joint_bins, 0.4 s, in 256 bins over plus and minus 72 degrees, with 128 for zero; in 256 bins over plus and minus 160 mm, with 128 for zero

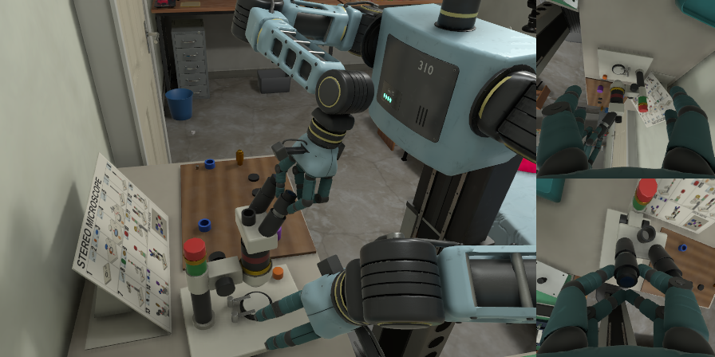R joints 103 4 -96 107 -94 91 4, 368 51 349, 27 -11 -96, 13 -98 15, 24, tips 18 -19 130, 19 21 131, -19 5 126, -19 -5 125. L joints 117 79 -122 107 -57 67 25, 444 275 347, 6 -54 -84, 99 12 0, 112, tips 19 66 131, 19 -66 131, -19 -66 131, -19 66 131. Torso joints 857. Base. Camera 623 567 811, -29 -75 -59, -93 36 1

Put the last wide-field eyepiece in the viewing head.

127 128 127 127 127 127 127 21 128 128 128 128 128 128 128 128 128 128 128 128 128 128 128 128 128 128 128 255 128 128 128 128 128 128 128 128 128 128 128 128 128 128 128 128
